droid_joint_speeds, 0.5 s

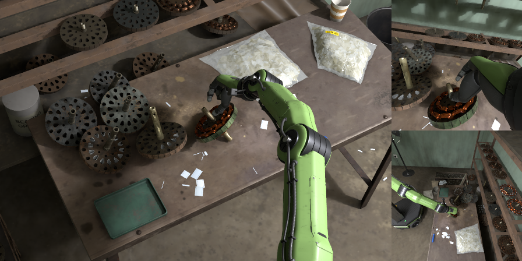R joints -53 98 39 32 158, 386 -773 114, 35 25 -90, 55 -84 -1, 21, tips 15 22 124, 15 72 125, 6 43 74, -10 40 66. Torso joints 521. Camera 177 244 1447, 14 -56 -82, -96 -28 3

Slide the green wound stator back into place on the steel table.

[-0.06, 0.03, 0.03, -0.05, 0.30, 0.78, 0.000, 0.000, 0.000, 0.000, 0.000, 0.000, 0.000, 0.000, 0.000, 0.000, 0.000, 0.000, 0.000]
